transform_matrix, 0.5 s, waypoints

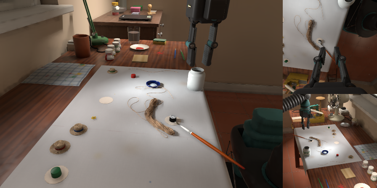R 203 -414 150, -1 0 -100, -26 97 0, 24. Camera 669 -488 302, -87 -11 -48, -13 99 1
matrix: -0.967 -0.256 -0.006 0.203 -0.256 0.967 0.002 -0.414 0.005 0.003 -1.000 0.150; gripper: 0.024

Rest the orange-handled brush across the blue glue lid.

matrix: -0.715 -0.700 0.000 0.300 -0.700 0.715 -0.004 -0.401 0.003 -0.003 -1.000 0.054
